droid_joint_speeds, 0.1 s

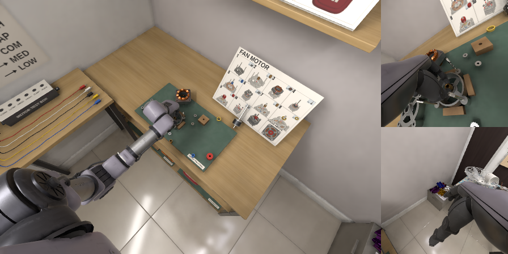R joints -3 7 135 -21 -100 67, 403 -362 247, 31 13 -94, 38 -92 0, 96, tips 15 -12 123, 26 105 124, 5 106 125, -16 106 122, -40 102 103. L joints 0 19 93 5 -58 23, 483 419 44, 0 1 -100, -95 -32 0, 3, tips 14 -32 124, 21 -56 125, 5 -45 63, -12 -43 56, -28 -40 51. Torso joints 480. Base. Head 43 63. Camera 206 43 833, 33 31 -89, 68 -73 0

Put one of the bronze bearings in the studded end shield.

[0.00, 0.01, 0.00, 0.01, 0.00, 0.01, 0.00, 0.000, 0.000, 0.000, 0.000, 0.000, 0.000, 0.000, 0.000, 0.000, 0.000, 0.000, 0.000, 0.000, 0.000, 0.000, 0.01, -0.02, -0.08, -0.02, 0.07, -0.01, 1.00, 0.000, 0.000, 0.000, 0.000, 0.000, 0.000, 0.000, 0.000, 0.000, 0.000, 0.000, 0.000, 0.000, 0.000, 0.000, 0.000, 0.000, 0.000, 0.00, 0.00, 0.00]
